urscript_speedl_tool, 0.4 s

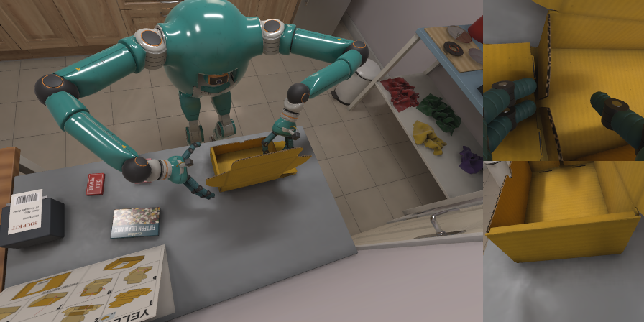R -15 733 290, 76 59 28, 28 9 -96, 126, tips 0 -95 132, 12 93 134, -12 93 134. L 234 739 368, -16 80 -57, -96 -27 -11, 50, tips 0 34 146, 12 -33 146, -12 -34 146. Base. Camera 798, 14 90 41, 99 -15 0

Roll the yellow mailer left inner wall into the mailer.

speedl(in_tool([-0.002, 0.000, -0.002, 0.00, 0.00, 0.00]), a=5) # right
rq_move(0) # right
set_thumb([0.000, 0.000, 0.000]) # right
set_index([0.000, 0.000, 0.000]) # right
set_middle([0.000, 0.000, 0.000]) # right
speedl(in_tool([0.000, 0.000, 0.000, 0.00, 0.00, 0.00]), a=5) # left
rq_move(153) # left
set_thumb([0.000, 0.000, 0.000]) # left
set_index([0.000, 0.000, 0.000]) # left
set_middle([0.000, 0.000, 0.000]) # left
set_base([0.000, 0.000, 0.000])
